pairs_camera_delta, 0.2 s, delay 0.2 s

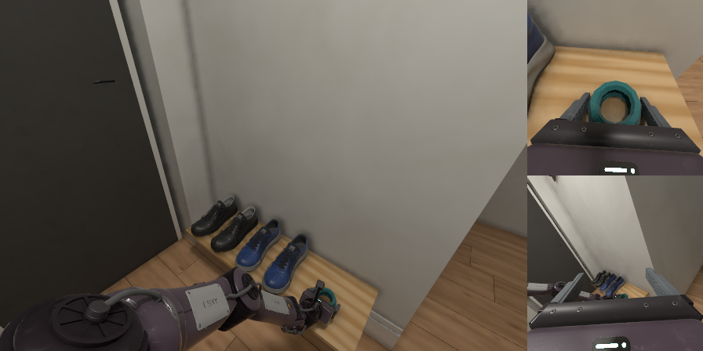R 516 233 178, -28 -44 85, 91 16 38, 110. L 238 473 864, 54 19 82, 74 35 -57, 90. Head 39 32. Camera 876, 0 -85 -53

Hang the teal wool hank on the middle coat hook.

R: position x=+0 y=+0 z=+0 rotation rx=+0.0 ry=+0.0 rz=-0.1 | L: position x=-2 y=-29 z=-19 rotation rx=+0.2 ry=+0.0 rz=+0.1 grip=-3
